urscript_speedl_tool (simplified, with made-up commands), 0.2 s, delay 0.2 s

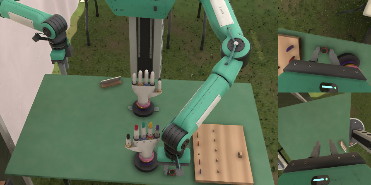R -309 896 1014, 1 100 1, 7 -1 100, 31. L 115 1076 646, 1 100 0, -100 1 8, 34. Base. Camera 1094, 0 71 70, 100 1 0

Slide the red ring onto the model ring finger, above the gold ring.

right: speedl(in_tool([0.000, 0.000, 0.000, 0.00, 0.00, 0.00]), a=5)
right: rq_move(183)
left: speedl(in_tool([0.000, -0.001, -0.025, 0.00, 0.00, 0.00]), a=5)
left: rq_move(213)
set_base([0.000, 0.000, 0.00])
